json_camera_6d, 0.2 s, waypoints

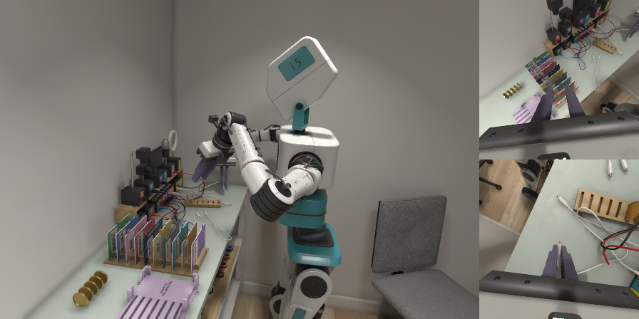R -91 152 1932, -2 99 13, -99 -1 -15, 9. L -137 59 1155, -47 65 60, 67 -18 72, 30. Base. Camera 767, 5 -96 -29
{"right": {"position": [-0.091, 0.152, 1.932], "rotation": [0.151, 0.128, -0.980, -0.988, -0.005, -0.153], "gripper": 0.009}, "left": {"position": [-0.137, 0.059, 1.155], "rotation": [-0.578, -0.738, 0.348, 0.666, -0.180, 0.724], "gripper": 0.030}, "base": [0.000, 0.000, 0.000]}

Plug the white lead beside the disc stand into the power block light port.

{"right": {"position": [-0.103, 0.148, 1.942], "rotation": [-0.003, 0.145, -0.989, -0.999, -0.054, -0.005], "gripper": 0.000}, "left": {"position": [-0.137, 0.059, 1.155], "rotation": [-0.578, -0.738, 0.348, 0.666, -0.180, 0.724], "gripper": 0.030}, "base": [0.000, 0.000, 0.000]}
